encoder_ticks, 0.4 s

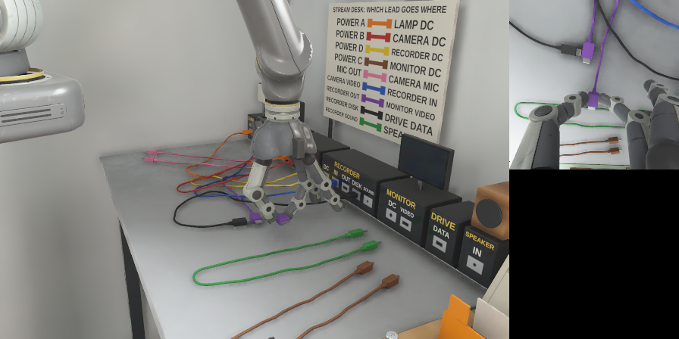R joints 47 39 9 119 -20 26 -18, 422 -289 917, 1 0 -100, 96 -27 1, 15, tips 0 -22 175, 30 94 176, 0 17 177, -30 107 171. Torso joints 879. Base. Camera -112 -824 1267, 62 71 -34, 75 -66 0
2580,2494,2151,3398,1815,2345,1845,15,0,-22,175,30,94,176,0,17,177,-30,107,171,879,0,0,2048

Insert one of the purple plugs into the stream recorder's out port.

2662,2514,2179,3348,1779,2387,1712,0,0,-9,171,30,94,176,0,-2,169,-30,108,171,879,0,0,2048
